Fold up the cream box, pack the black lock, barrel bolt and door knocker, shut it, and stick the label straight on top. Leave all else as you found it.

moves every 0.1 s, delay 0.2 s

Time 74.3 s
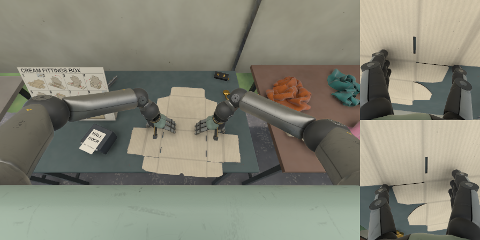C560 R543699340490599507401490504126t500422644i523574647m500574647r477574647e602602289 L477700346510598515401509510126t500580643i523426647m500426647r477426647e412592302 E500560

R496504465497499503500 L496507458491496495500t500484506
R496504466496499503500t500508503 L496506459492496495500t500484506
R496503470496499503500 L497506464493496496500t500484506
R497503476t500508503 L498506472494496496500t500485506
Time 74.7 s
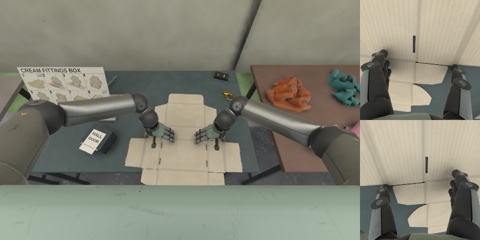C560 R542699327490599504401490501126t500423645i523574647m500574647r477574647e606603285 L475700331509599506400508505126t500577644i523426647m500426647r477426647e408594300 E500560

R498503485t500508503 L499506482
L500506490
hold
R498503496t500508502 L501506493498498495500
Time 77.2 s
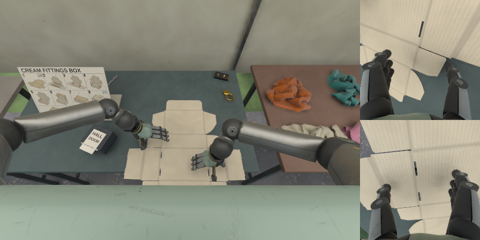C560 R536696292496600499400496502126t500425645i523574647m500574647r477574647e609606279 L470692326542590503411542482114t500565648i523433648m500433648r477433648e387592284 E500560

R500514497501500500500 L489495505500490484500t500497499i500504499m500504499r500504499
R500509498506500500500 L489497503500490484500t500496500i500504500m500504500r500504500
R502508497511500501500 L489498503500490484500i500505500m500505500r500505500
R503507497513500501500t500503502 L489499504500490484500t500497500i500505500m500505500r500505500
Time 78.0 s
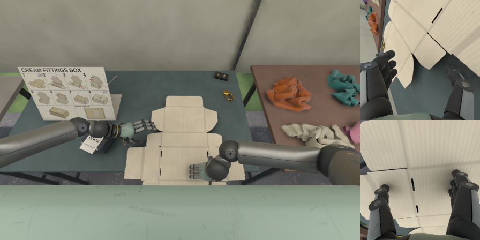C560 R535701287499598518400498502126t500422644i523574647m500574647r477574647e611609274 L461688332576561521450576460104t500563645i523441647m500441647r477441647e376593266 E500560

L516507500500499499500i500505500m500505500r500505500
Rt500505503 L521505497i500505500m500505500r500505500
Rt500506502 L521504495t500502500i500505500m500505500r500505500
R502506502495499502500t500506502 L516501494t500502500i500505500m500505500r500505500
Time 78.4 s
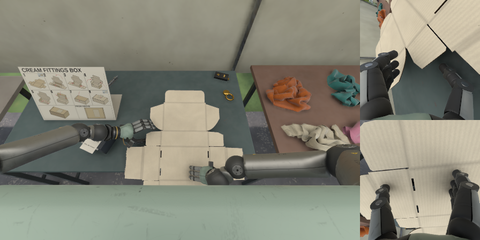C560 R535701286499596530400499502126t500423644i523574646m500574646r477574646e614607274 L462690334580555525458580458086t500551645i523447646m500447646r477447646e378597266 E500560

R502506504489499502500 L510498495t500501500i500505500m500505500r500505500
R502506504486500501500 L507495496t500499500i500505500m500505500r500505500
R502506504485500501500 L506492498i500505500m500505500r500505500
R502507503484499502500t500507503i500499501 L509489498500501501500t500499500i500501500m500501500r500501500
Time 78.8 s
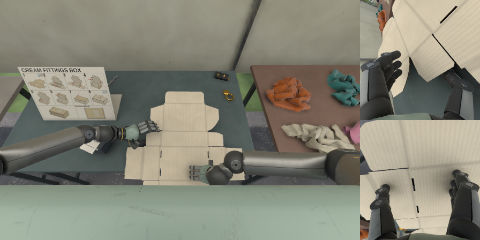C560 R535701287499598520400499502126t500423644i523575646m500575646r477575646e611611271 L468690332580555525458580457079t500550645i523453646m500453646r477453646e379598266 E500560

R502508503486500502500 L512489498500504502500t500494500i500503500m500503500r500503500
R502509502491500502500i500499501 L518489498499511506500t500486500i500506500m500506500r500506500
Rt500508504m500499501 L523490498498516510500t500478498i500511500m500511500r500511500
Ri500499500r500498501 L526490498498514509500t500479497i500510499m500510499r500510499
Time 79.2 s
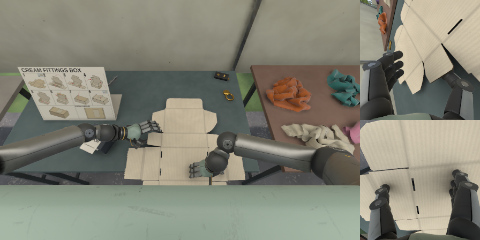C560 R535700287499600501400499502126t500422644i523574647m500574646r477575646e607612275 L472686331579557521454579459073t500548645i523457646m500457646r477457646e380597269 E500560

Rt500509504 L528491499498509506500t500478495i500514498m500514498r500514498
Rm500499500 L529495499t500506500i500497500m500497500r500497500
R502509499t500509503i500499500 L529500500t500513502
Rm500498500 L528506499500500500500t500518502e516508511
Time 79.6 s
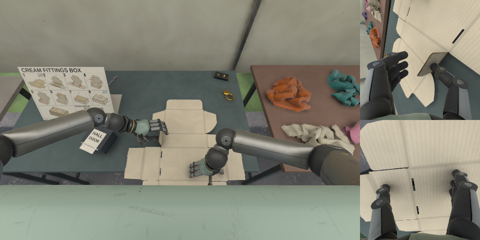C560 R535700287499600500400499502126t500423645i523574647m500574647r477575646e607612276 L481683330575566507440573467043t500529643i523468646m500468646r477468646e384596277 E500560

Rt500510503i500498500r500498501 L526510499t500513502
R502509499m500498501 L522512500t500509501
Rr500497501 L517513500
Rt500511504 L512512500t500502500
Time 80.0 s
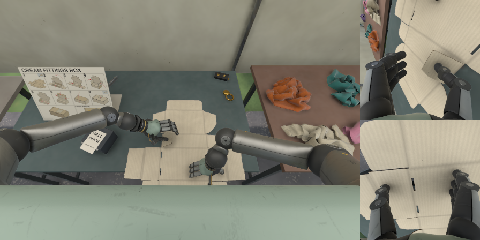C560 R535701287499600499400499502126t500423644i523575646m500575646r477575646e606612276 L494686330575566505439572467063t500544645i523462646m500462646r477462646e392601282 E500560

Ri500497501m500497501 L509511499t500499500
Rt500512505i500497502r500497502 Lt500499500
L504506498t500500501
Lt500501500
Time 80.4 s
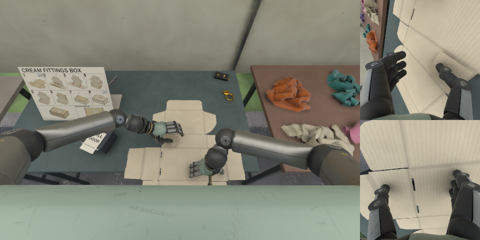C560 R535701288499600500400499502126t500423644i523575646m500575646r477575646e606612276 L498690331575566506439572467062t500543645i523462646m500462646r477462646e396603283 E500560

Rt500513505 L503504499
Rr500497501
Rm500497502 L502501499t500503501
Rt500514506 L494493499
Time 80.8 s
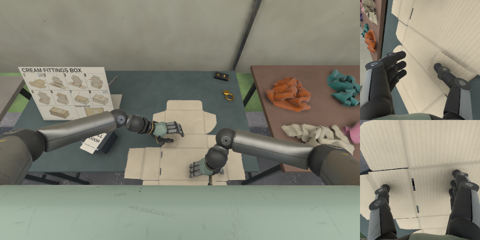C560 R535701288499600499400499502126t500423644i523575646m500574646r477575647e607612276 L498691331574567506438571467060t500540645i523462646m500462646r477462646e396603284 E500560

Ri500496502r500496501 L485484499
L477481500
Rt500514505 L474484500
Ri500496501m500496501 L471490500t500499500
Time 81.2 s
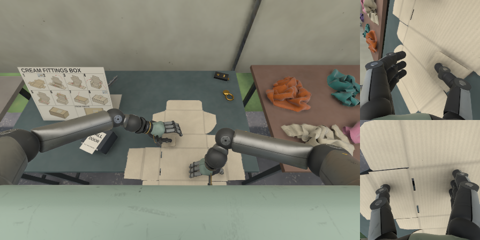C560 R535700287499600499400500502126t500424645i523575647m500575647r477575646e606612276 L493686330575566506439572467062t500542645i523462646m500462646r477462646e390600281 E500560

L472495500t500498499
Rt500514505 L483499501
hold
Rt500515505 Lt500499500
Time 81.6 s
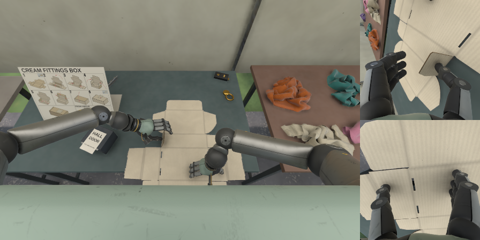C560 R535701287500600499400500502126t500423645i523574646m500574646r477575646e606612276 L482683330575566506439572467061t500541645i523462646m500462646r477462646e384595278 E500560

Rm500496502 L502499500
Rr500495502
hold
Ri500496502m500495502 L502500500
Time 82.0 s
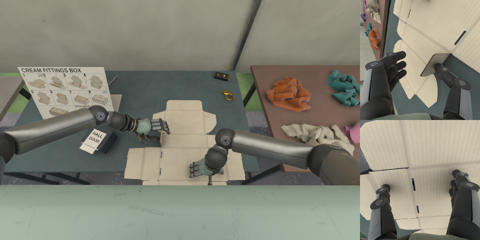C560 R535701287500600499400500502126t500424645i523574646m500575646r477575646e606612276 L481683330575566506439572467060t500540645i523462646m500462646r477462646e384595278 E500560

hold
Rt500516505
hold
hold
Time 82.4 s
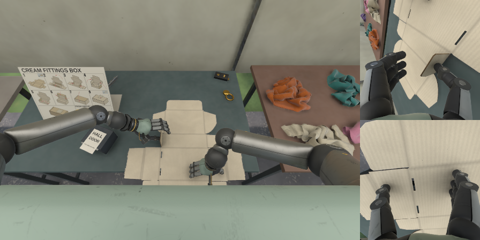C560 R535701287499600499400500502126t500423644i523574647m500575647r477575646e606612276 L481683330575566506439572467060t500540645i523462646m500462646r477462646e384595278 E500560

R502498499i500495502r500494503 L491493481
R500487500m500494502e504492508 L483487462
R491485508i500498500m500496501r500496502e496487522 L486489452499495500500e471485467
R483489517t500499500i500502499m500502499r500502499e485485531 L496497448497489500500e478490466
R477495524t500490497i500504498m500504498r500504498e477485535 L505505446495483500500e485499465
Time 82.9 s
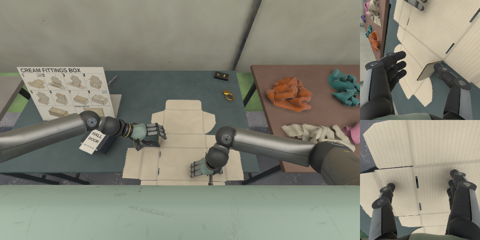C560 R534697287498600499400498502117t500436649i523570648m500570648r477570649e606610276 L476679320575566506439572466060t500540645i523462646m500462646r477462646e377592271 E500560

R475499528t500488496i500503499r500504498e472484535 L512509444494480500500e491505466
R476501528e471487530 L514511444494479500500
R479503526t500495498e474493520 L514511445495479500500
R487508516500500500500t500497499m500501500 L514511442494478500500
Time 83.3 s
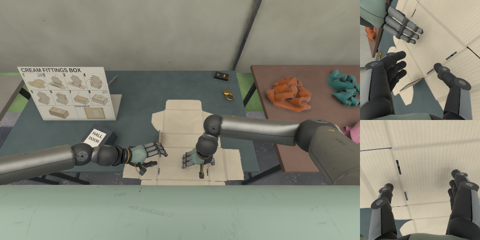C560 R523696300498600499400498502126t500427646i523574647m500573647r477573647e595603294 L480682294570568522453567443060t500540645i523462646m500462646r477462646e370592252 E500560

R495512505 L514510443494478500500
R500515499 L513512446495481501500
R501515499 L513516451496484501500
R502512499 L511523464498490500500
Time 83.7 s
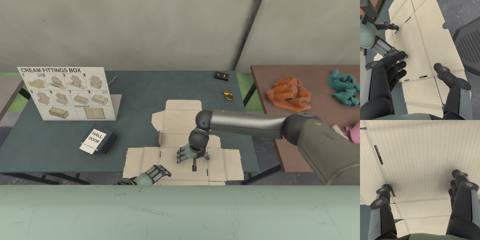C560 R519700305498600499400498502126t500423645i523574647m500574646r477574647e589604296 L485687270561571536473561425060t500540645i523462646m500462646r477462646e373601237 E500560

Rt500503501 L510528479
L507529495
Rt500504502 L505527505e513514505
Rt500505502 L503516517e507508511
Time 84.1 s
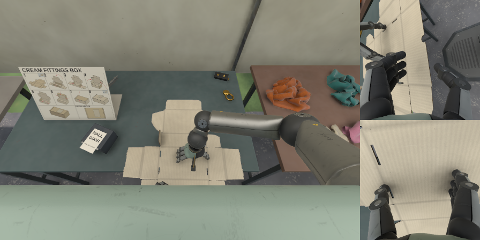C560 R519701306499600499400499502126t500421643i523574647m500574646r477574647e588604298 L489697261557571540480559422060t500540645i523462646m500462646r477462646e379608231 E500560

Rt500506503 L502504524e502502513
L501489519e496496510
Rt500507503 L501477511e491491506
Rt500507503 L501470508
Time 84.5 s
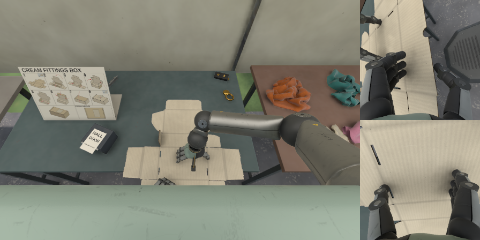C560 R519701306499600499400499502126t500421643i523574647m500574646r477574646e588604297 L490702268557571540480560422060t500540645i523462646m500462646r477462646e383612234 E500560

Rt500508503 L501468512
Rt500508504m500499501 L502470517
L502473521t500496500
Rt500509504 L501478526
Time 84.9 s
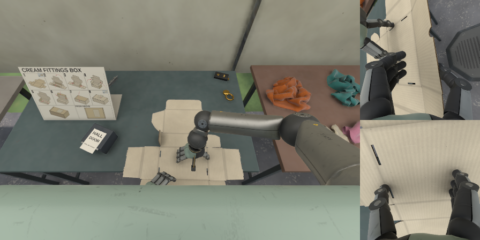C560 R519701306499600499400499502126t500422644i523574646m500575646r477574646e588604297 L489690272557572540480559422063t500543645i523462646m500462646r477462646e379607237 E500560

Rt500509504 L501483530500499500500t500495500
Rt500509504 L502489533
Rt500510504m500498501 L502496535t500493499
L501503535e504501521
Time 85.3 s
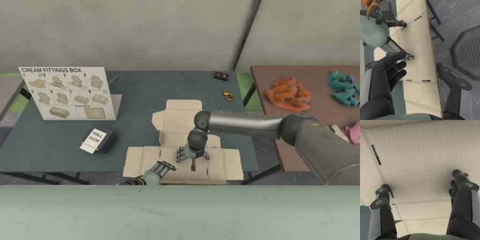C560 R519701306499600499400499503126t500423644i523575646m500575647r477574646e588604297 L490681283557572540481559422063t500543645i523462646m500462646r477462646e376604243 E500560

Rr500499501 L501509532t500492499
Rt500510504m500497501 L501513523t500493500
Ri500498501 L501513513t500493500
Rt500511504 L501508507t500493500
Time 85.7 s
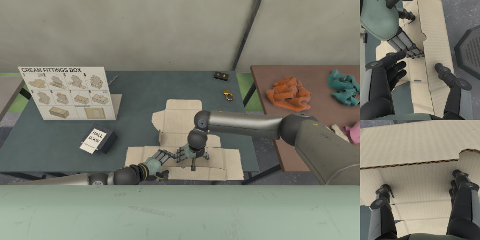C560 R519700306500600499400500503126t500423645i523575646m500575647r477575646e588604297 L490684294557572540481559421062t500541645i523462646m500462646r477462646e377604249 E500560

L501505506
Rm500497501
Rm500496501 L501503506t500497501
Rt500511504 L501496500t500498501
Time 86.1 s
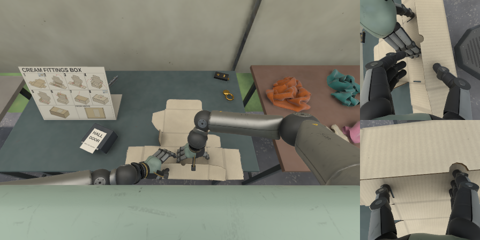C560 R519700306500600500400500503126t500423644i523575646m500575646r477575647e588604298 L490686295557572539480558421057t500537644i523462646m500462646r477462646e378605251 E500560

Rt500512504m500496501r500498501 L501489493t500498501
Ri500497501 L501488485
L501491480t500499500
Rt500513505 L499496478
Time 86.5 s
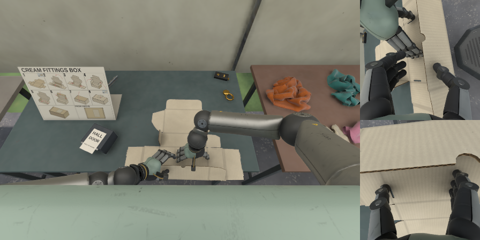C560 R519700306500600499400500503126t500423644i523575646m500575646r477575647e588604297 L490683292557572539481559421058t500538645i523462646m500462646r477462646e377604248 E500560

Rm500496502 L496500478
L491504480t500501500
Ri500497501m500495502 L488507482
Rt500514505r500497500 L492505489t500502500
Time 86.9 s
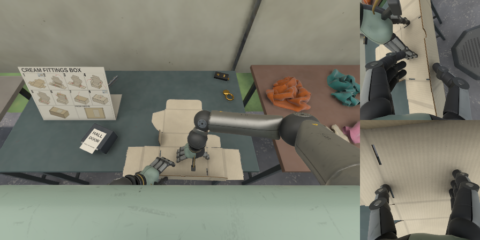C560 R519700306500600499400500503126t500423644i523575646m500575646r477575647e588604297 L488681283557572540481559422057t500537645i523462646m500462646r477462646e375603243 E500560

hold
hold
Rr500497501
Rt500515505
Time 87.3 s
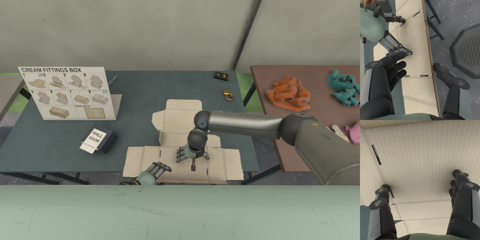C560 R519700306500600499400500503126t500423644i523575646m500575646r477574646e588604297 L485683279557572540481559422059t500539645i523462646m500462646r477462646e374601240 E500560

Rt500515506i500496502
Rr500497502 L496502499502506500500
Rt500516506 L488505498506516500500
L481506496509523499500
Rm500494503 L477506496510526499500
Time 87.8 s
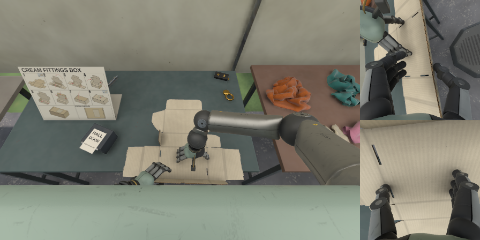C560 R519700306500600499400500503126t500423645i523575646m500575646r477574646e588604297 L483684279560571538476561425059t500539645i523462646m500462646r477462646e373600240 E500560

L477507495509526499500
L478507494509525499500
Rt500516505 L479506496509524499500
Rm500494502 L480505500508522499500
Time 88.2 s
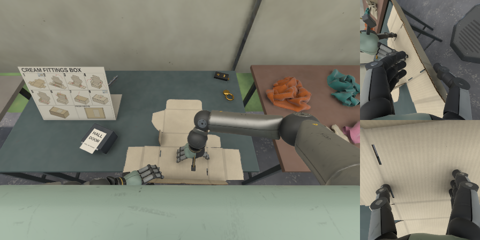C560 R519700306500600499400500503126t500423645i523574647m500574647r477574646e588604297 L474686276573565523452572449059t500539645i523462646m500462646r477462646e367590243 E500560

Rr500496502 L486502508506516499500e499493513
Rt500517506 L493499520503508500500
Ri500495502 L499496528
L504495530
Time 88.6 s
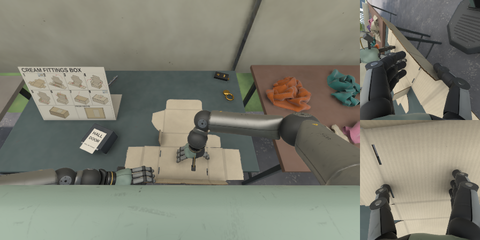C560 R519700306500600499400500503126t500423644i523574647m500574647r477574647e588604297 L467688278578562509442577473059t500539645i523462646m500462646r477462646e366586247 E500560

L509496529t500501499
L516496526
Ri500495501r500496501 L522496523
Rt500518506 L526497517t500501500
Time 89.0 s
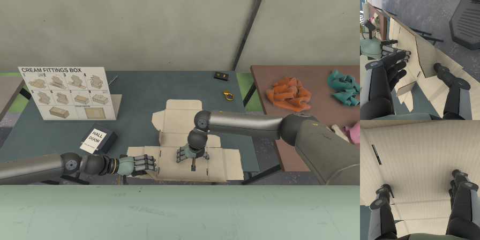C560 R519700306500600499400500503126t500424645i523574647m500574647r477574647e588604297 L469687290578562508442577473060t500540645i523462646m500462646r477462646e367587252 E500560

L529498511
L531499505
Ri500496502 L531499497t500499500
L530499490
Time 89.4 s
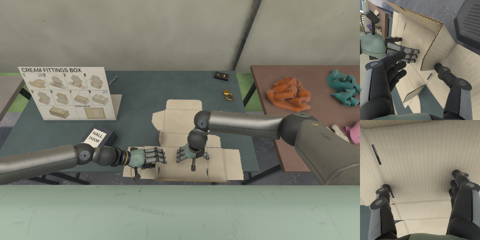C560 R519700306500600499400500503126t500424645i523574646m500574647r477574646e588604297 L480685296578562508442577473061t500541645i523462646m500462646r477462646e372593258 E500560

L526500486
Rt500519506 L520500483
L514499483t500498500e503505498
Rm500493502 L510501484e502503498
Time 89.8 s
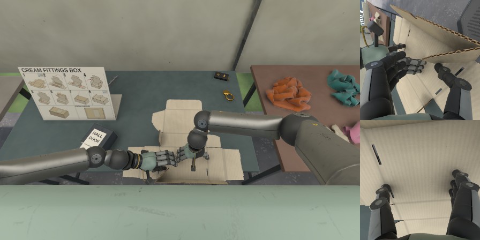C560 R519700306500600499400500503126t500424645i523574646m500574647r477574646e588604297 L491685292578562508442577473061t500541645i523462646m500462646r477462646e377599260 E500560

Ri500495502 L507501489
L504500495
Lt500499501
hold
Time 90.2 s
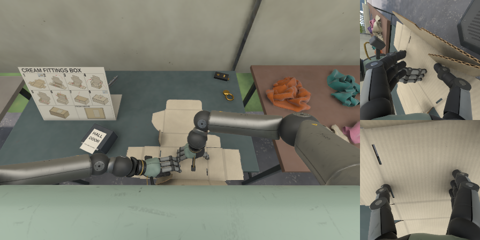C560 R519701306500600499400500503126t500424645i523574646m500574646r477574646e588604297 L495686287578562509442577473060t500540645i523462646m500462646r477462646e378601259 E500560

Rr500495502 L498500505
L492501514
L487501519
L484500519
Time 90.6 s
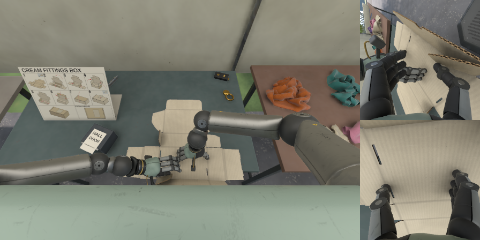C560 R519701306500600499400500503126t500424645i523574646m500574646r477574646e588604297 L494686288578562509442577473059t500539645i523462646m500462646r477462646e378601259 E500560

Rt500520506 L482499516
L479499511t500501499
L477499506
Ri500494503m500493503 L476500503
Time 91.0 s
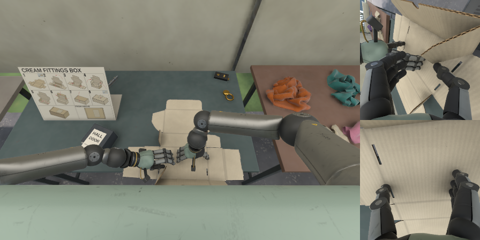C560 R519701306500600499400500503126t500424645i523574646m500574646r477574646e588604297 L487686295578562509442577473059t500539646i523462646m500462646r477462646e376597260 E500560

Rr500495503 L482500500501502504500t500503500i500497500m500497500r500497500
L494499497502506511500
L503499497503510517500t500503500i500497500m500497500r500497500
Ri500494502 L505500496503511519500t500504500i500496500m500496500r500496500
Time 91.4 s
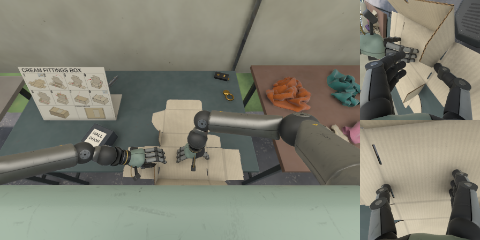C560 R519701306500600499400500503126t500424645i523574647m500574646r477575647e588604297 L478686296575565507438574475062t500540645i523461646m500461646r477461646e372593258 E500560

Rr500494502 L505501496503511519500i500497500m500497500r500497500
R502511498 L505502495504511519500t500506500i500495500m500495500r500495500e517505528
L505504494504510520500t500503500i500498500m500498500r500498500
Rr500494502 L505506494503509520500t500505500i500495500m500495500r500495500
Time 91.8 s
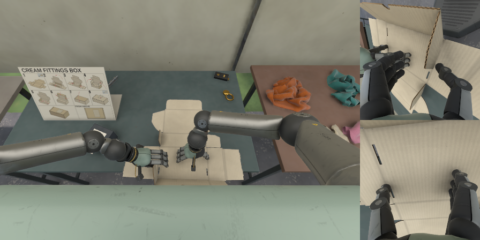C560 R519700306500600499400500503126t500424645i523574647m500574647r477574647e588604297 L479687294552585500415552493070t500545645i523457646m500457646r477457646e377593269 E500560

Rr500494501 L506509494501506521500t500502500i500498500m500498500r500498500
L506512494501503522500t500505500i500495500m500495500r500495500
Ri500494501 L506514495501501522500t500502500i500498500m500498500r500498500
L505517494500500522500t500505500i500495500m500495500r500495500e559517534
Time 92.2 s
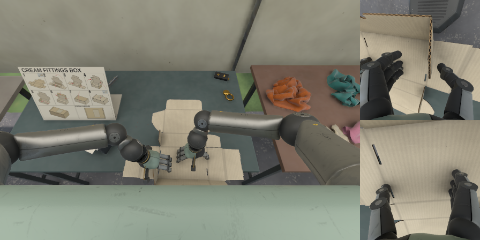C560 R519700306500600499400500503126t500424645i523574647m500574647r477574646e588604297 L480691291524597499403524503077t500548645i523453646m500453646r477453646e391600283 E500560

Rr500495502 L505516496500499518500t500505500i500495500m500495500r500495500e552510529
Ri500495502 L502513499e529502516
L500512499e509500505
Rt500520506 L499513499
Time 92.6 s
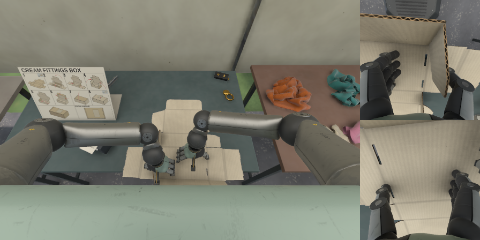C560 R519700305500600499400500503126t500424645i523573646m500574647r477574646e587604297 L480697289501600500400501503086t500552645i523448646m500448646r477448646e408604292 E500560

L500510499500500500500t500501500
Lt500501500
Rm500492502 L500508498i500499501m500499501
Lt500501500r500499501
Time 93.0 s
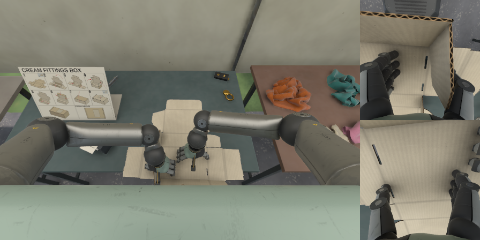C560 R519701306500600499400500503126t500424645i523574646m500574647r477574646e588604297 L481700290501600500400501503089t500554645i523447646m500448646r477447646e410604294 E500560

Rr500494503 Lt500501500
R502505498
R503495498 Lt500501500i500498501m500498501
R507482493500501505500t500506502i500498501m500497501r500498501
